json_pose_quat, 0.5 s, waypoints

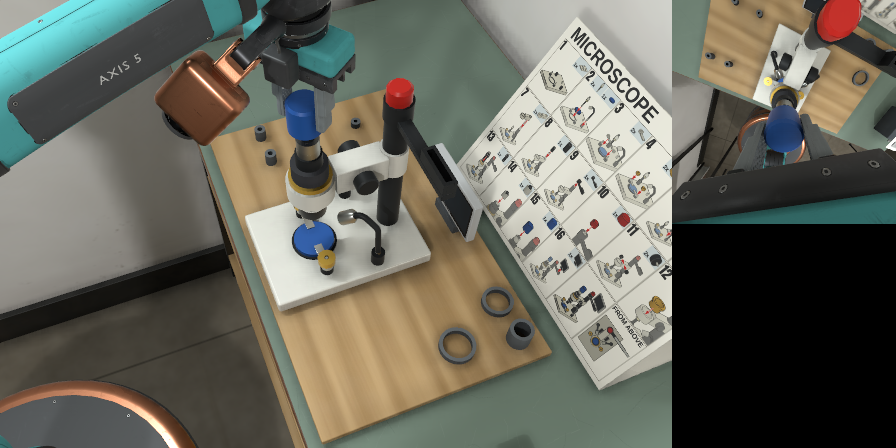R 526 267 307, 1 0 -100, 77 -64 0, 43. Camera 488 -284 864, 8 57 -82, 99 -14 -1
{"arm": {"position": [0.526, 0.267, 0.307], "rotation": [0.000, -0.906, -0.423, -0.005], "gripper": 0.043}}

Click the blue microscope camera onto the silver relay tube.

{"arm": {"position": [0.527, 0.266, 0.300], "rotation": [-0.003, -0.907, -0.421, -0.005], "gripper": 0.033}}
